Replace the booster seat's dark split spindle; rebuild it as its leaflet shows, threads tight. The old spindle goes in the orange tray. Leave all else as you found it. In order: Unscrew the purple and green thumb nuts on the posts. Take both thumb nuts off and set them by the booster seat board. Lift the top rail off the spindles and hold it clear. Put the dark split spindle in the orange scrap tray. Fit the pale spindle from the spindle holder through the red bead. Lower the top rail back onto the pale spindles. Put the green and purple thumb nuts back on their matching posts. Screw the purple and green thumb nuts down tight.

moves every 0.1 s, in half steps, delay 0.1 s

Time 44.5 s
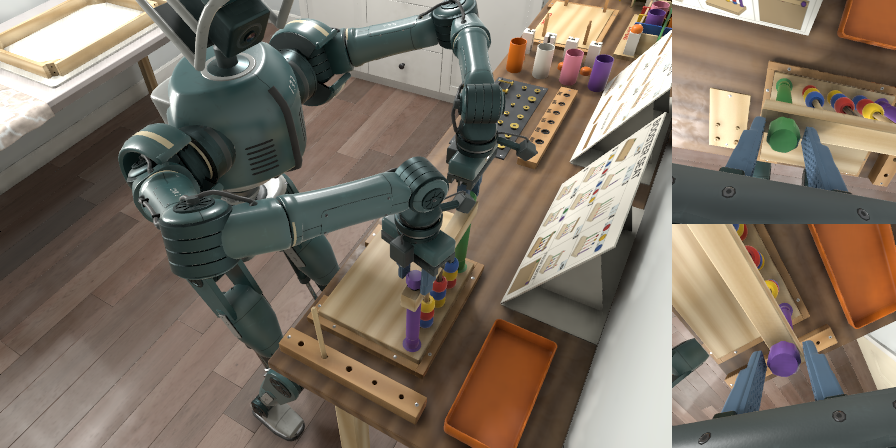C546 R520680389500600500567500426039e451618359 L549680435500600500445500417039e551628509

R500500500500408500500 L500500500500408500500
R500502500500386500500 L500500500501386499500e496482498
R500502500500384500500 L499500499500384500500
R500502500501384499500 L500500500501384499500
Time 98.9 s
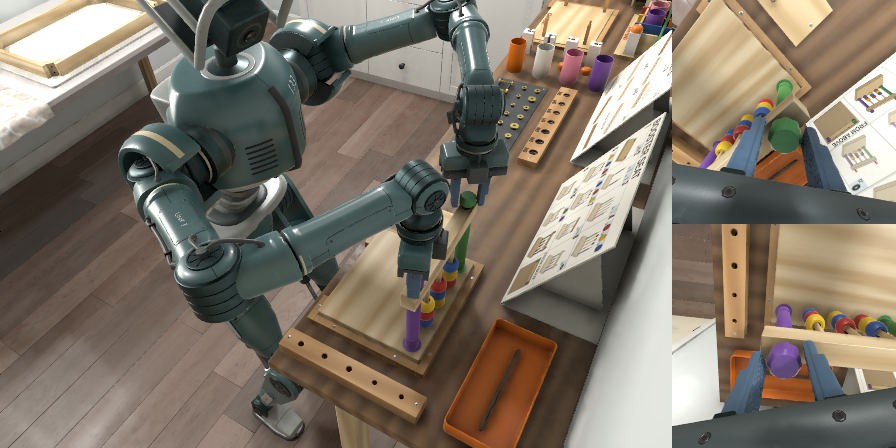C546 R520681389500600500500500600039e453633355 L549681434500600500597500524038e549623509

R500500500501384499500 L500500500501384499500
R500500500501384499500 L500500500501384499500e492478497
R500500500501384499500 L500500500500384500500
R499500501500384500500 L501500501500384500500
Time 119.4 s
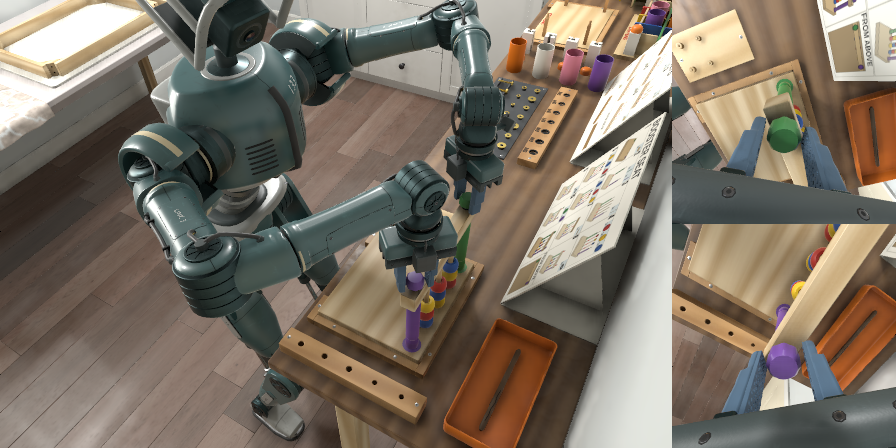C546 R520682389500600500591500541038e453631355 L549682434500600500562500421038e551628509

R500500500501384499500 L500500500501384499500
R500500500501384499500 L500500500500384500500e496484501
R500500500500384500500 L501500501500384500500
R500500500500384500500 L500500500501384499500
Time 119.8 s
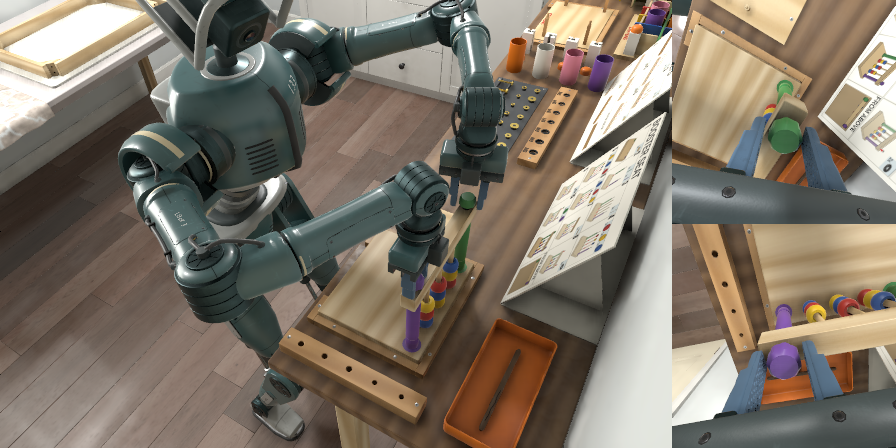C546 R520682389500600500531500595038e453634355 L549681434500600500600500493038e550625509

R500500500501384499500 L500500500501384499500
R500500500501384499500e499504499 L500500500500384497500e493480501
R500502500501386499500 L500500500500384497500
R500500500501384499500 L500498500500384500500
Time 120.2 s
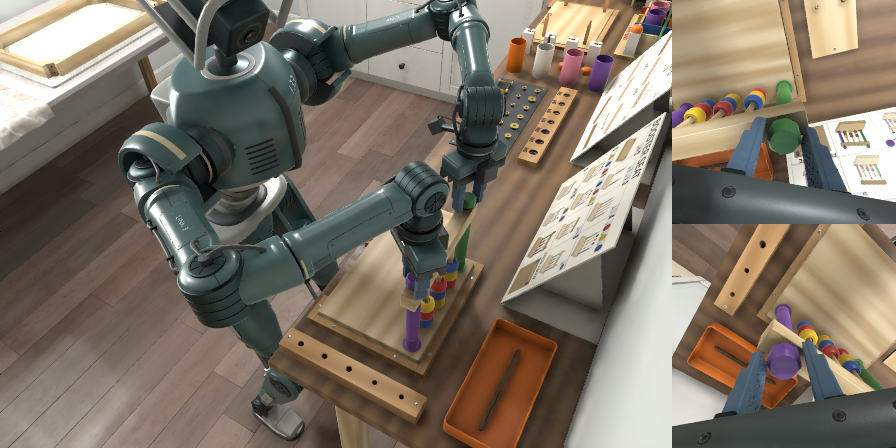C546 R520682389500600500450500587038e453635355 L549682435500600500572500569038e549622509

R500500500500384500500 L500500500500384500500
R500500500500384500500 L500500500501384499500e492478497
R501500501501384499500 L500500500501384499500
R500500500501384499500 L500500500500384500500
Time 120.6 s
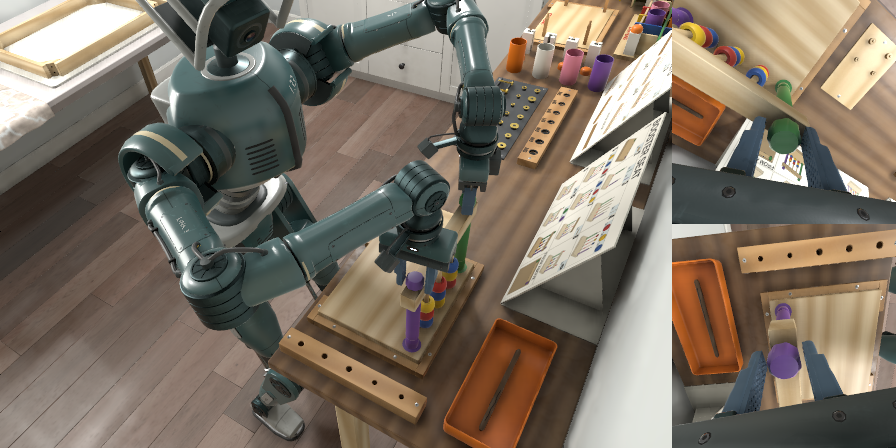C546 R520682389500600500402500521038e453637355 L549682434500600500497500600038e547618509

R500500500501384499500 L500500500500384500500
R500502500500384500500 L500500500501384499500
R500500500500384500500e500500500 L500500500501384499500e486472494
R500500500500400500480 L500500500501400499480
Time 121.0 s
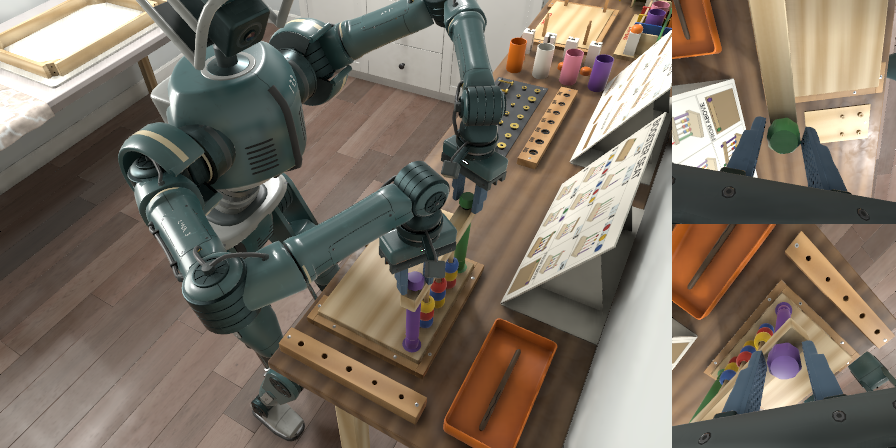C546 R520682389500600500419500442038e454639355 L549682434500600500424500565038e545613508

R500500500500478500500 L500498500500476500500
R500500500500562500500 L500500500499562501500
R500500500500606500500 L500500500499608501500
R500500500500618500500 L500500500500618500500
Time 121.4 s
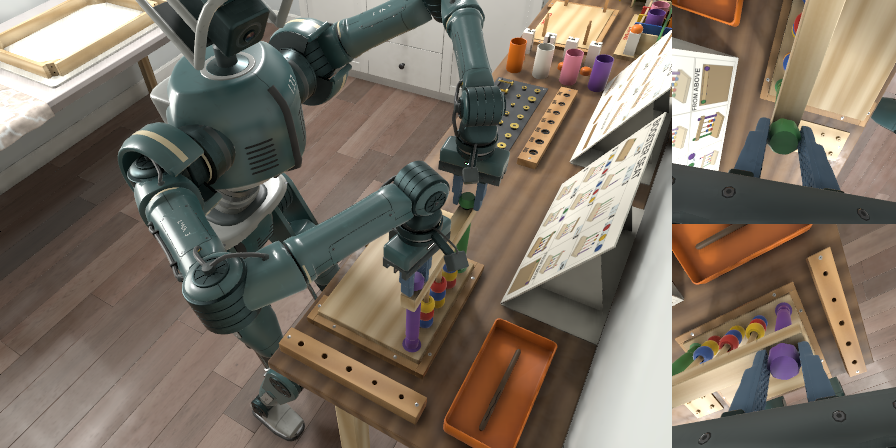C546 R520682389500600500419500442030e453638354 L549681434500600500424500565029e546615508

R500500500499618501500 L499500501500618500500
R500500500499620501500e499488501 L500502500499618501500
R501500501499620501500 L500502500500620503500e507518502
R501500501499620501500 L500502500500620500500
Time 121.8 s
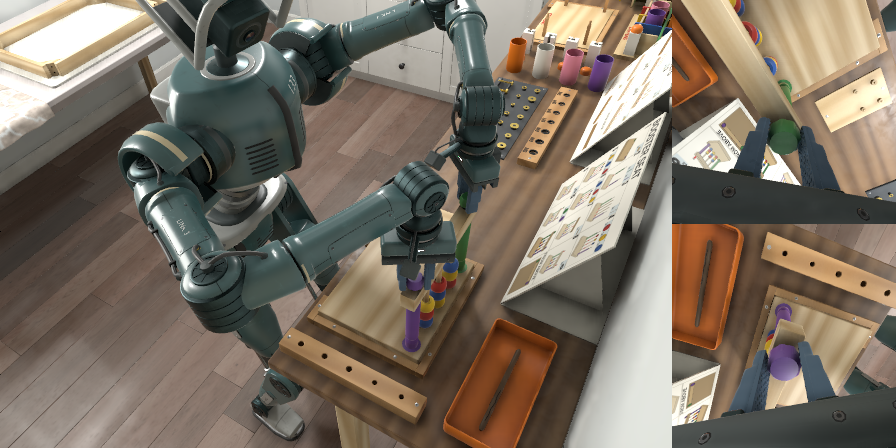C546 R520682389500600500402501521030e453637355 L549681434500600500496500600029e548619509

R501500501500618500500 L500502500500620500500
R501500501500620500500 L501500499500620500500
R501500499501620501500 L501500499501620501500
R500500500500620503500e500486503 L499502499499618501500
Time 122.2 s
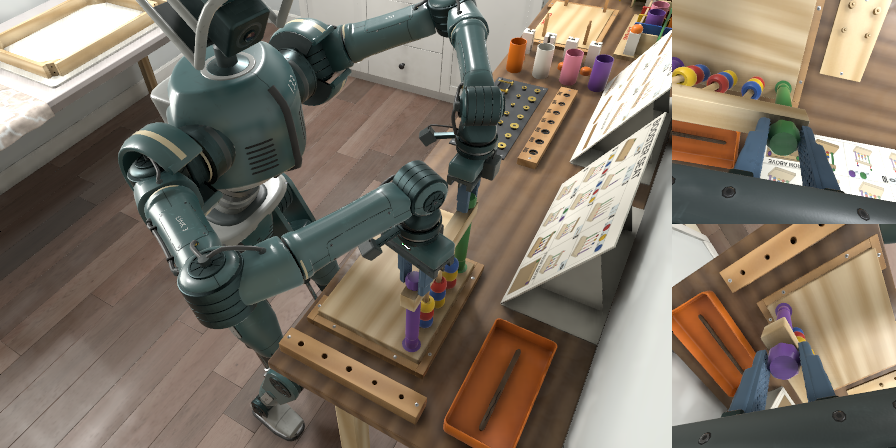C546 R520682389501600500450501586030e453635355 L549681435500600500572500570030e549623509

R501500499499620501500 L499502499499620501500
R501500499499620501500 L499502499499620501500e503510497
R500500500500620500500 L497500497500620503500
R500500500500618500500 L497500497500618503500
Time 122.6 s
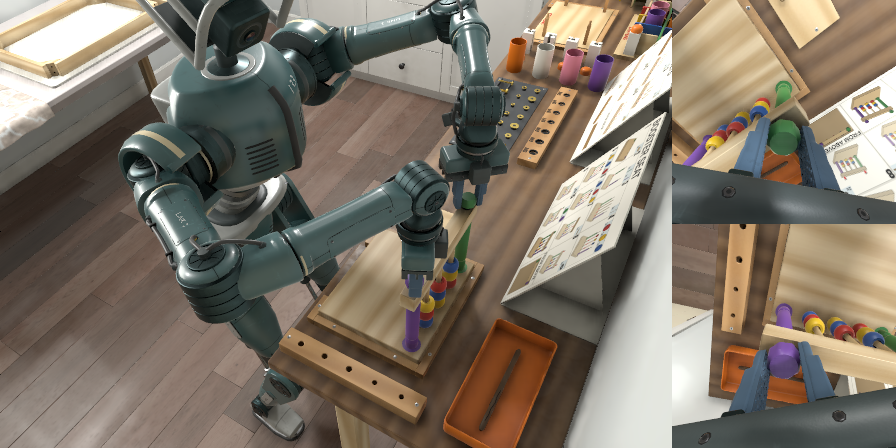C546 R520682389500600500530500595030e453633355 L549682435500600500600500494030e550626509

R500500500500618500500 L497500500500620503500
R500500500499618501500 L499500501500620503500
R500500500499620501500e497484503 L499502501499620501500
R500500500500620500500 L499502501499618501500e503508500
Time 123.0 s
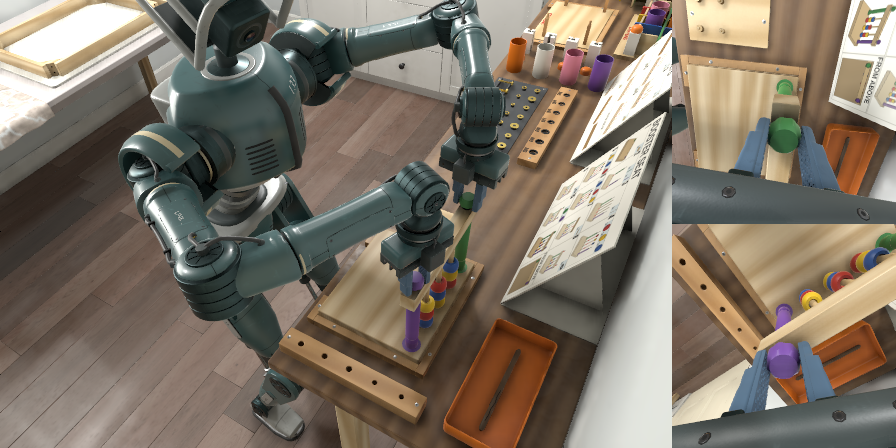C546 R520682389500600500591500542030e452631355 L549682434500600500563500422030e551629509

R501500501500620500500 L499502501501620501500
R501500501499618501500 L500502500501620501500
R501500501500620503500 L500502500501620501500
R503500500500612500500 L503500500499610501500
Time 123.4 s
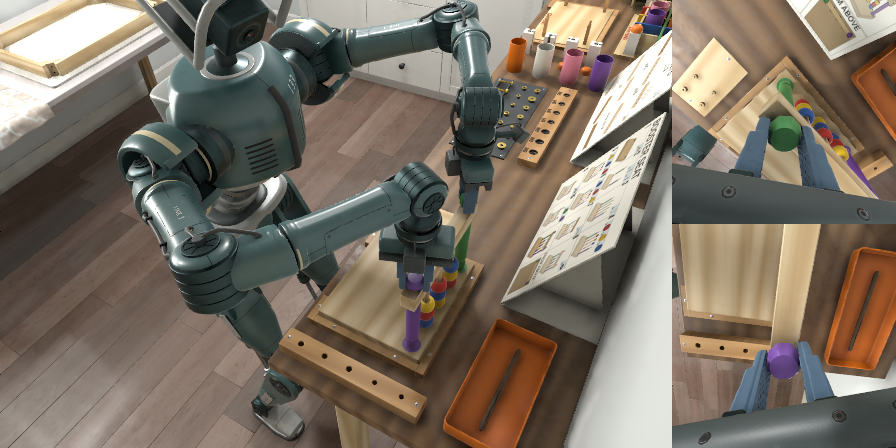C546 R520682389500600500592500462030e452628356 L549682435500600500484500401030e552632509

R501500499500574500500 L501500499500572500500
R501500499500532500500 L501500499500532500500
hold
hold
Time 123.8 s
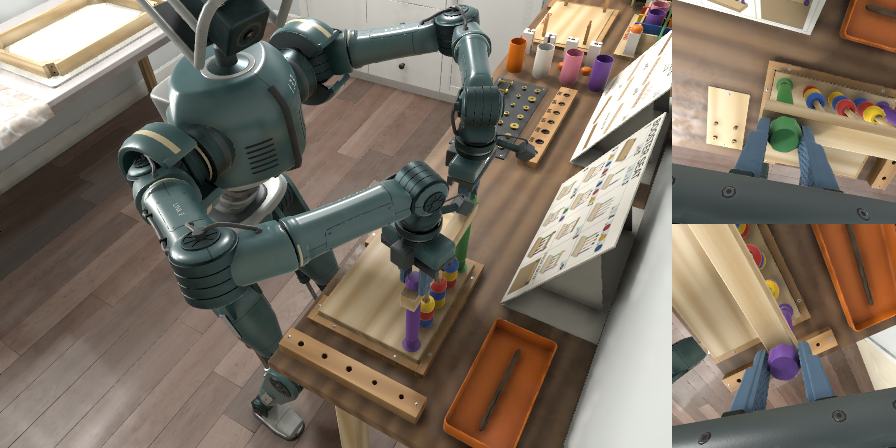C546 R520682389500600500568500427029e452627356 L549682435500600500445500416029e552633509

R500500497500502500516 L500500497500502500516
hold
hold
hold
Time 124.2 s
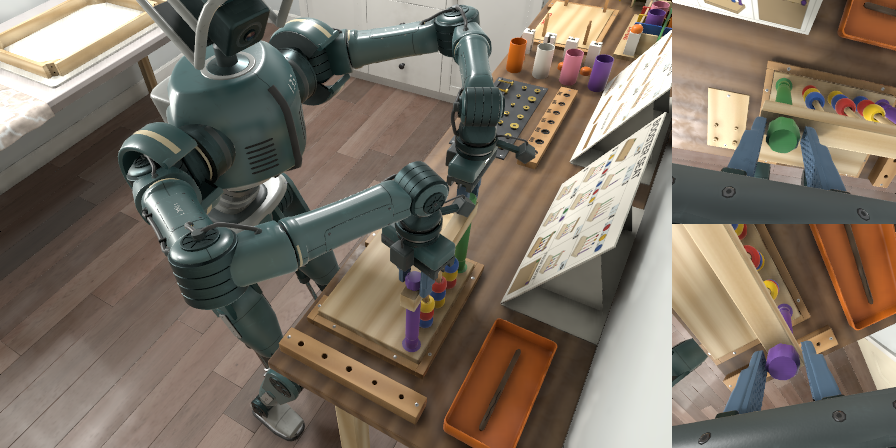C546 R520682389500600500568500426045e452627356 L549682434500600500445500417045e552633509

R500496503 L501498501
R501480501 L500482500
R499462499 L500460503
R487440495 L498438513e493466510
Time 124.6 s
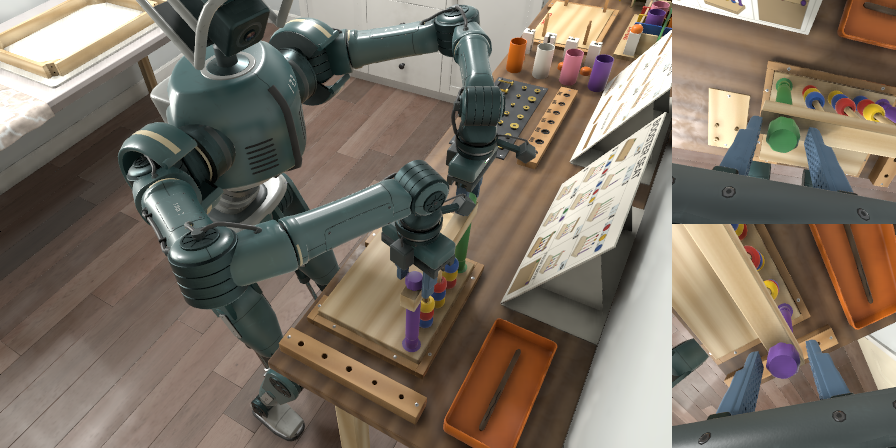C546 R520679389500600500567500426045e452626356 L549679434500600500444500417045e552631509

R471428489500500500507 L498428530500500500507
R444438482 L494440558
R421462473500500500512 L491462583500500500510
R412478468e414494471 L491478595
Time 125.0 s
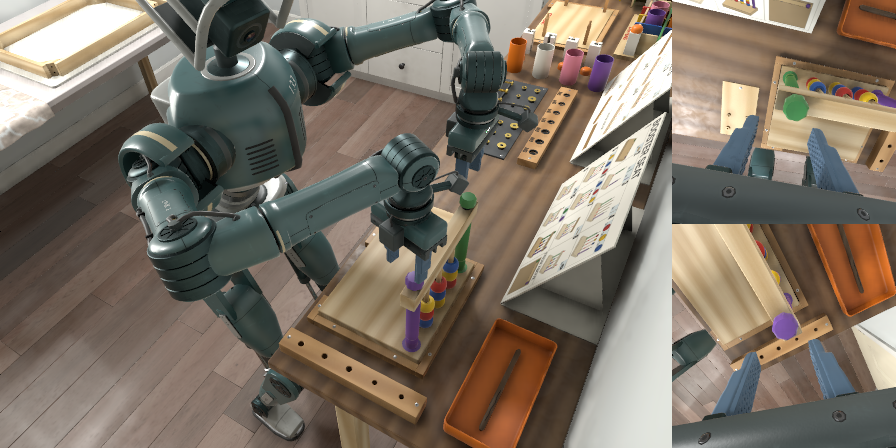C546 R511667386501600500567499426056e441622353 L548667443500600500444500417056e551626519

R413484470 L491484592501500501503
R428488477 L493488576
R448492483 L494492555
R473496489 L498496530
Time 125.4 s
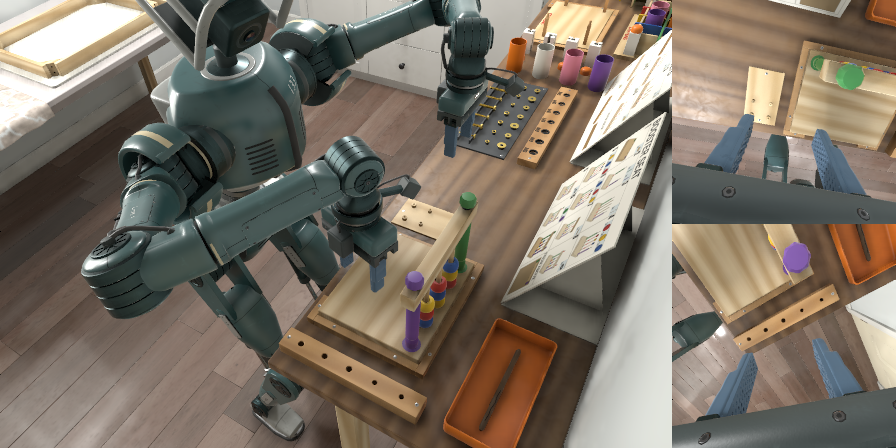C546 R495664380501600500567499426058e426622349 L546663460500600500444500417060e549627534

R490498496500500503503
L500500500
hold
hold
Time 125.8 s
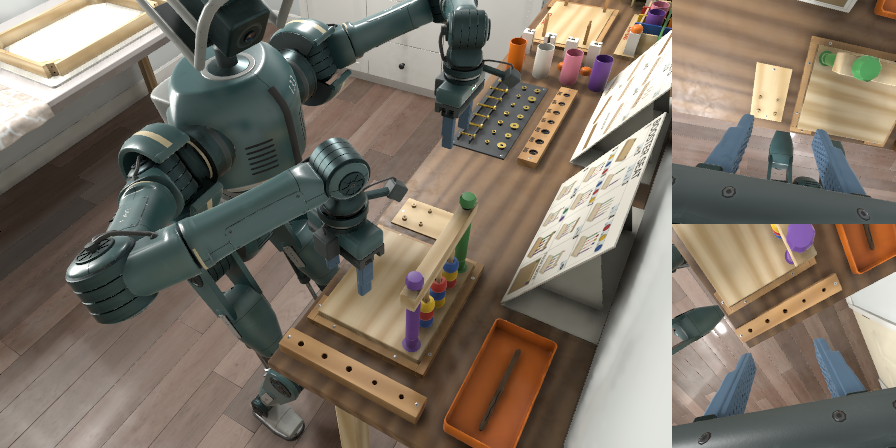C546 R493663379500600500567500426061e425622349 L546663463500600500444500417060e549627535

hold
hold
hold
hold
